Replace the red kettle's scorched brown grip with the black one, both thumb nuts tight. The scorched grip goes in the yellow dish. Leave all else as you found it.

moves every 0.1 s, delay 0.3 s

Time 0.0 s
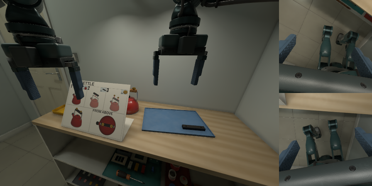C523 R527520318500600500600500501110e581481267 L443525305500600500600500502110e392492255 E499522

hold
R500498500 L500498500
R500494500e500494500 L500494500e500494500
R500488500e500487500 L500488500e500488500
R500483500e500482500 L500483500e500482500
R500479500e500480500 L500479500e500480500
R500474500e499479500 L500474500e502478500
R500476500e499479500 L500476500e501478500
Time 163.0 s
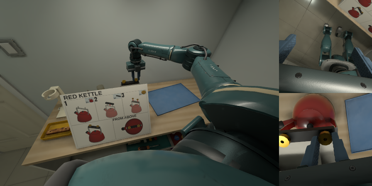C544 R494592383500600500599500511026e556537341 L408517264499600500582500557110e393483194 E466543

R501505501499559500500
R501505500499559500500e502499500
R501505500499560500500e501498500
R502505500499559500500
R502505500499559500500
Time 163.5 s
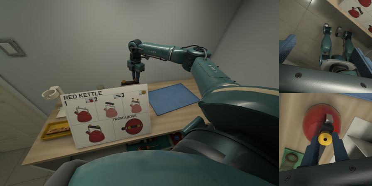C544 R493592383499600500554501416026e557537341 L408517264499600500582500557110e393483194 E466543

R502505499499559499500
R502505499498558499500
R502505499498559500500
R501505499499559500500
R501505499499559500500
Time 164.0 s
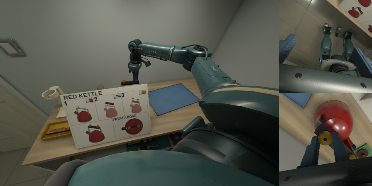C544 R494592383499600501447501415026e557537341 L408517264499600500582500557110e393483194 E466543

R501505498499558500500e500498501
R501505498498559500500
R500505498498559500500
R500505498499559500500
R500505498499558500500
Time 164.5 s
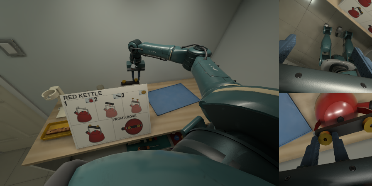C544 R494593383500600501401500511025e557536341 L408517264499600500582500557110e393483194 E466543

R499505498498559500500
R499505499499559501500
R499505499499554501510
R499504499499531500500
R499501500500503500500
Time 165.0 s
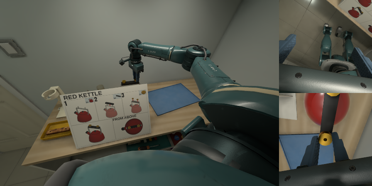C544 R494593383501600500467500594025e556537341 L408517264499600500582500557110e393483194 E466543

R499499500500474500500
R500499500500452500500e501496501
R500500500501443500500
R500499500501441500500
R500500500500441500500
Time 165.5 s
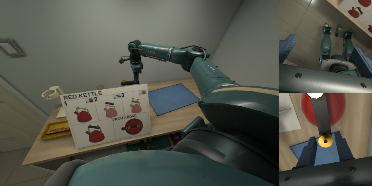C544 R494594382501600500456501590035e556537341 L408517264499600500582500557110e393483194 E466543

R500500500500441500500
R500500500500442500500
R500500500501441500500
R500500500501441500500
R500500500501442500500
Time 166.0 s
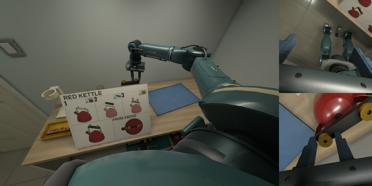C544 R494593382500600500400500499035e556537341 L408516264499600500582500557110e393483194 E466543

R500500500500441500500e500497501
R500501500500442500500
R499500500501442500500
R500500500501441500500
R500500500500442500500
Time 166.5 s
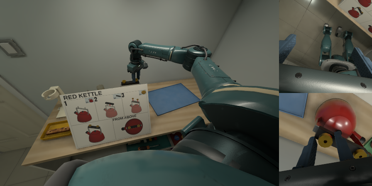C544 R494593382499600500457500410035e557537341 L408517264499600500582500557110e393483194 E466543

R500500500500442500500
R500500500500442500500
R500500500501441500500
R500500500501441500500
R501500500501441499500e499497501
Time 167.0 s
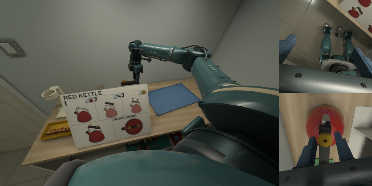C544 R494593382499600500563500422035e557537341 L408517264499600500582500557110e393483194 E466543

R500500500500441499500
R499500500500442500500
R500501500500442500500
R501500500500446500485
R500499500500469500500
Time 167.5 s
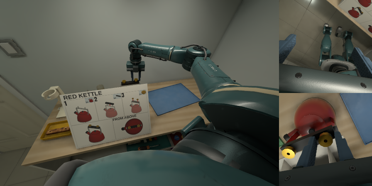C544 R494593382500600499597500523035e556537341 L408516264500600500582500557110e393483194 E466543

R500500500500493500500
R500500500500502500500
hold
R500500500500501500494
hold
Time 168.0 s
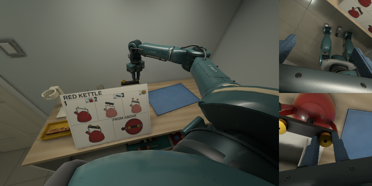C544 R494593382500600499576501565026e556537341 L408516264499600500582500557110e393483194 E466543

R500500500500504500500
R500500500500525500500
R500500500500547500500
R500500500500556500500e502497500
R500500500500558500500
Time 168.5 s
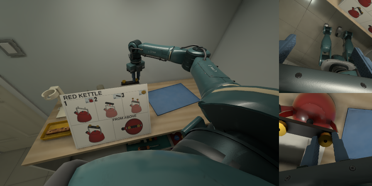C544 R494593382500600499586500551026e556537341 L408516264499600500582500557110e393483194 E466543

R500500500499558500500
R500500500499559500500
R500500500500558500500
R500500500500559500500
R500500500500559500500
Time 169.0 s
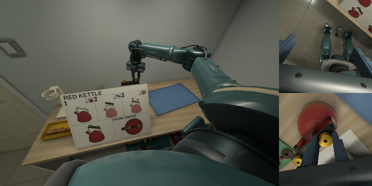C544 R494593382499600499585500447026e557537341 L408517264499600500582500557110e393483194 E466543

R500500500500559500500
R500500500499558501500e501498500
R500500500499558501500
R500500500499558500500
R500500500499559500500
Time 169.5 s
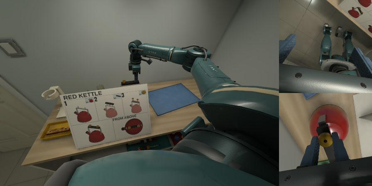C544 R494594382499600501488500401026e557537341 L408517264499600500582500557110e393483194 E466543

R500500500500558500500
R500500500500558500500
R500500500499559500500e500497501
R500500500499559500500
R500500500500558500500
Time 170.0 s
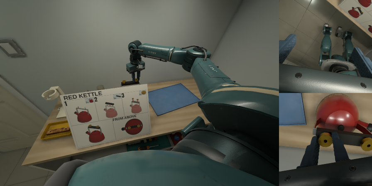C544 R494594383500600501406501467026e557538341 L408517264499600500582500557110e393483194 E466543

R500500500500558501500
R500500499500559501500
R500500499500559500500
R500500500499558500500
R499500500499554501510
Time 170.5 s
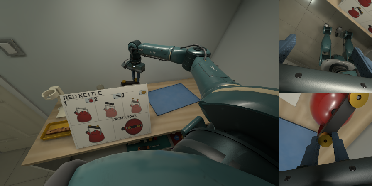C544 R494594382501600500430500571026e556537341 L408516264499600500582500557110e393483194 E466543

R499500500500531500509
R500501500500502500500
R501500500500473500500e501496501
R501500500500452500500
R500500500500443500500
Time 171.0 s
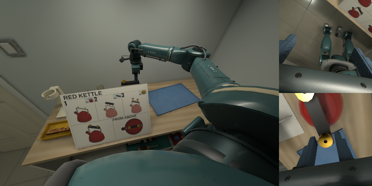C544 R494594382501600500490500600035e556538341 L408517264499600500582500557110e393483194 E466543

R500501500500442500500
R500500500501441500500
R500499500501441500500
R500499500501441500500
R500500501501442500500
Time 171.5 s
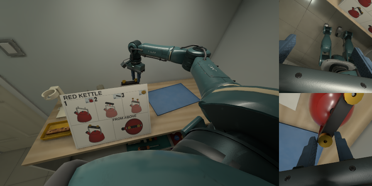C544 R494594382500600500410500543035e557537341 L408517264499600500582500557110e393483194 E466543

R500500501500442500500
R500500500500442500500e500497501
R499501499501441500500
R499500500501442500500
R500500500500442500500
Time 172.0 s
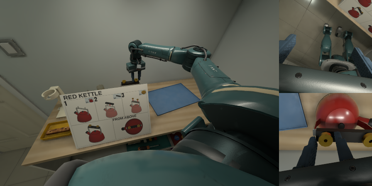C544 R494594382500600500423500437035e557537341 L408517264499600500582500557110e393483194 E466543

R500500500500442500500
R500500500501442500500
R500500500501441500500
R500500500500441500500
R500500500500442500500
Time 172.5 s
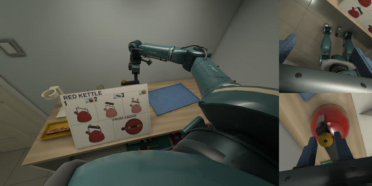C544 R494594382499600500523500403035e557537341 L408516264499600500582500557110e393483194 E466543

R500500500501442500500e499497501
R501500500501442499500
R500500500500442500500
R500500500500441500500
R500500500501441500500
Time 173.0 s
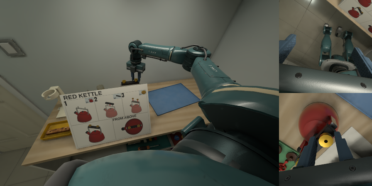C544 R494594382500600500597500478035e557537341 L408517264499600500582500557110e393483194 E466543

R500500500501446500486
R500500500500469500500
R500500500500493499500
R500500500500502499500
hold
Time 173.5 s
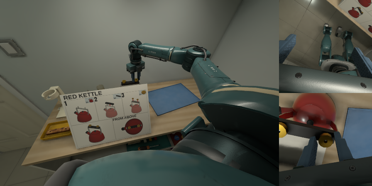C544 R494594382500600499575501566027e556538341 L408517264499600500582500557110e393483194 E466543

R500500500500501500494
hold
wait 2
R500500500500525500500
R500500500500550500500
R500500500500557500500e502497500
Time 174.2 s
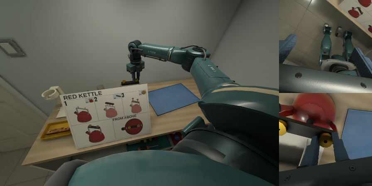C544 R494594382500600499576500565026e556538341 L408517264499600500582500557110e393483194 E466543

R500500500499558501500
R499500500499558501500
R499500500500559500500
R499500500500558500500
R499500500500559501500
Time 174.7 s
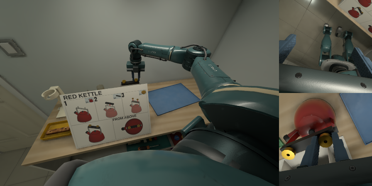C544 R494594383500600499597500477026e556537341 L408516264500600500582500557110e393483194 E466543

R499500500500559501500
R499500500499559501500e502497500
R499500500500559501500
R499500500500558500500
R500500500499558500500
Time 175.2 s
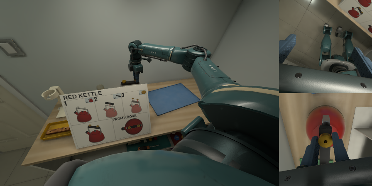C544 R494594382500600500522500402026e557537341 L408516264499600500582500557110e393483194 E466543

R500500500499558500500
R500500500500558501500
R500500500500559501500
R500500500499558500500
R500500500499559500500
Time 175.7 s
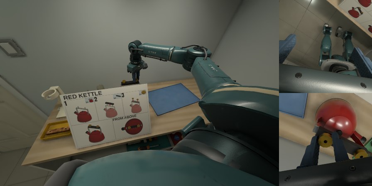C544 R494594382500600501422501438026e557537341 L408517264499600500582500557110e393483194 E466543

R500500500500559500500e499497501
R500500500500558500500
R500500500500558500500
R501500500499558501500
R501500500499559501500
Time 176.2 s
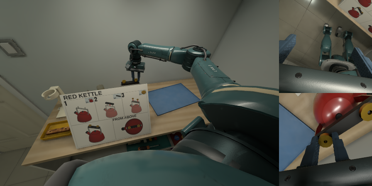C544 R494594382501600501410500544026e556537341 L408517264499600500582500557110e393483194 E466543

R501500500500554500510
R500500500500531499509
R500500500500503500500
R500500500500473500500
R500500500500452500500
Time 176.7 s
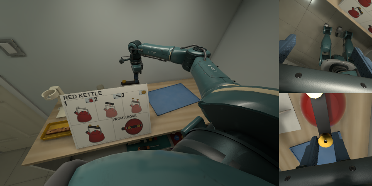C544 R494594382501600500491500600036e556537341 L408516264499600500582500557110e393483194 E466543

R500500500500444500500e500497501
R500500500500441500500
R500500500501441500500
R500501500501441500500
R500500500500442500500
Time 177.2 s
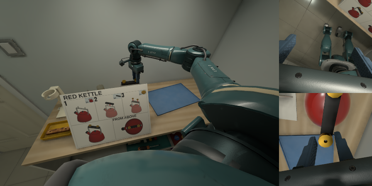C544 R494594382501600500429500570035e556537341 L408516264499600500582500557110e393483194 E466543

R500500500500442500500
R499500500501442500500
R500500500501442500500
R500500500501441500500e500497501
R500500500500441500500
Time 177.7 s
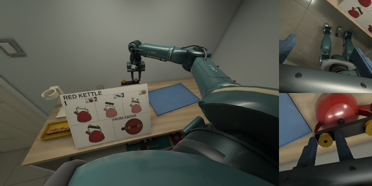C544 R494594382500600500406500466035e557537341 L408516264499600500582500557110e393483194 E466543

R500499500500442500500
R500500500501442500500
R500500500501441500500
R500500500500441500500
R500500500500442500500
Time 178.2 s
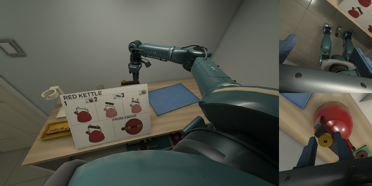C544 R494594382499600500489500401035e557537341 L408517264499600500582500557110e393483194 E466543

R500500500501442500500
R500500500501442500500
R500500500500441499500e497497501
R500500500500442499500
R500500500501442500500
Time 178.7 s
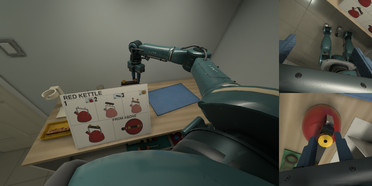C544 R494594382499600500585501448035e557538341 L408517264499600500582500557110e393483194 E466543

R500500500501442500500
R500500500500446500486
R500500500500470500500
R500500500500493500500
R500500500500502500500
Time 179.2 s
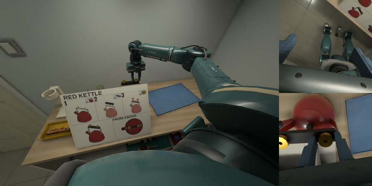C544 R494594382500600500585500553034e556537341 L408516264499600500582500557110e393483194 E466543

hold
R500500500500501500494
hold
R500500500500504500500
R500500500500525500500
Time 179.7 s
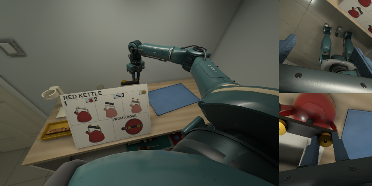C544 R494594382500600499576500565026e556537341 L408516264499600500582500557110e393483194 E466543

R500500500500547500500
R500500500499556500500e501497500
R500500500499558500500
R500500500499559500500
R500500500500559500500
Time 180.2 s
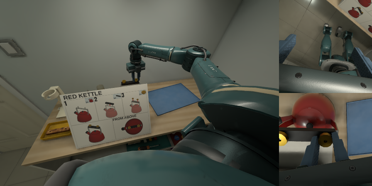C544 R494594382500600500598500522026e556537341 L408516264499600500582500557110e393483194 E466543

R500500500500558500500
R500500500500558500500
R500500500500559501500
R500500500500559501500
R500500500499558500500e499497501
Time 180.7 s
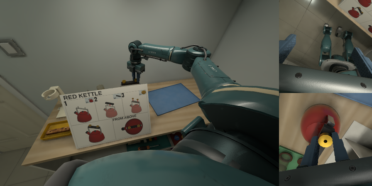C544 R494594382500600500562500422026e557537341 L408517264499600500582500557110e393483194 E466543

R500500500499558500500
R500500500500558500500
R500500500500558500500
R500500500500558500500
R500500500500558501500
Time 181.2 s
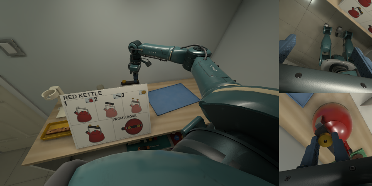C544 R494594383500600501456500410026e557537341 L408516264500600500582500557110e393483194 E466543

R500500500499558501500
R500500500499559501500
R500500500499559500500e500497500
R500500500500558500500
R500500500500559500500
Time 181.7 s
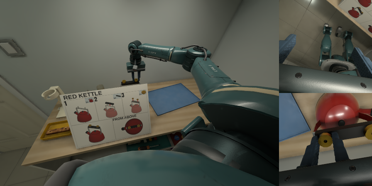C544 R494594383500600501400500500026e557538341 L408516264499600500582500557110e393483194 E466543

R500500500499559500500
R500500500499558500500
R500500500500555500510
R500500500500532500509
R500500500500503500500
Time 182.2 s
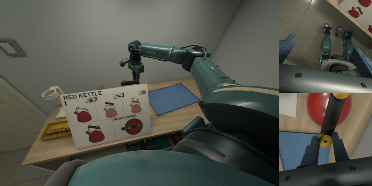C544 R494594383501600500456500590026e556537341 L408517264499600500582500557110e393483194 E466543

R500500500500475500500
R500500500500455500500
R500500500500447500500
R500500500500447500500e500496501
R500500500500446500500
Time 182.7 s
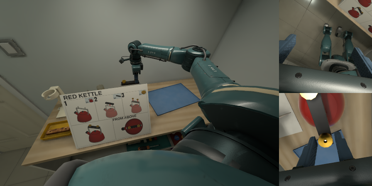C544 R494594383501600500468500595035e556538341 L408517264499600500582500557110e393483194 E466543

R500500500501446500500
R500501500501446500500
R500500500500446500500
R500500500500446500500
R500500500501447500500
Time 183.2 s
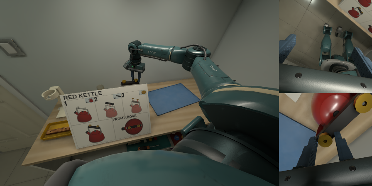C544 R494594382500600501402500521035e557537341 L408517264499600500582500557110e393483194 E466543

R500500500501447500500
R500500500500446500500
R500500500500446500500
R500500500501446500500
R500500500501447500500e500496501
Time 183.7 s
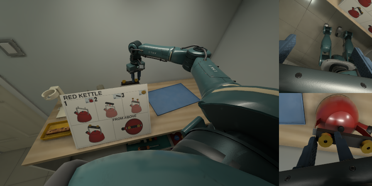C544 R494594382500600501431500427035e557538341 L408517264499600500582500557110e393483194 E466543

R500500500500447500500
R499499500500446500500
R500500500500446500500
R500500500501446500500
R500500500501446500500
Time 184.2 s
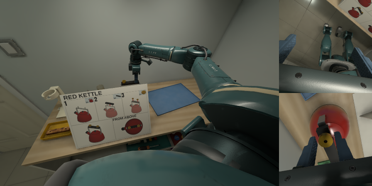C544 R494594383499600500527500404035e557537341 L408517264499600500582500557110e393483194 E466543

R500500500500447500500
R500500500500446500500
R500500500501446500500
R500500500501450499465
R500500500500472499500
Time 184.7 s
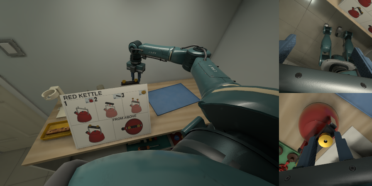C544 R494594382499600499597501474035e557538341 L408517264499600500582500557110e393483194 E466543

R500500500500495500500
hold
hold
R500501499500523500500
R500501499499546500500e501497500
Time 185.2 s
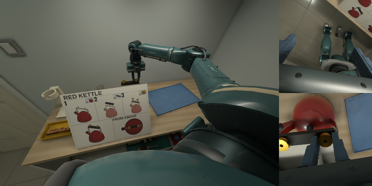C544 R494594382500600500596500528026e556538341 L408517264499600500582500557110e393483194 E466543

R500502500499553500500
R500503500499553501500
R500503500500553501500
R500504500500553500500
R500504500499553501500
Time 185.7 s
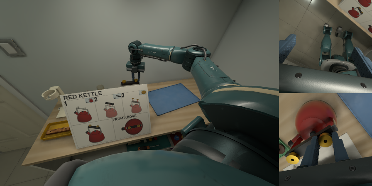C544 R494594383500600500593500463026e556537341 L408517264499600500582500557110e393483194 E466543

R500505500499554501500
R500506500500554500500
R500506500500553500500
R500506500499553500500e499499501
R500506500499554500500
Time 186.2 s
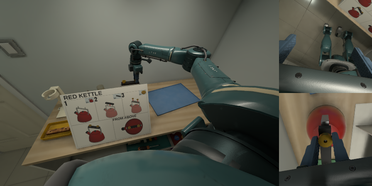C544 R494594383499600500517501401026e557538341 L408517264499600500582500557110e393483194 E466543

R500506500499554500500
R500506500499552500500
R500506500499547500500
R500506500499541500500
R500506500499534500500
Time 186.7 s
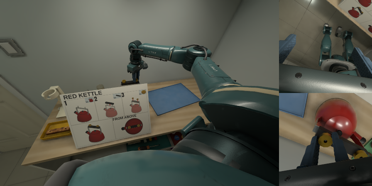C544 R494594383500600501425501434026e557537341 L408516264500600500582500557110e393483195 E466543

R500506500499527501500
R500506500499523501500
R500506500499520500500
R500506500499518500500
R500506500499518500500
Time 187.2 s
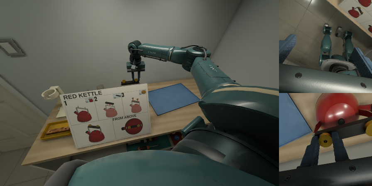C544 R494594383500600501400500496026e557537341 L408516264499600500582500557110e393483195 E466543

R500506500499518500500
R500506500500518500500
R500506500500518500500
R500506500499518500500
R500506500499518500500e500498500
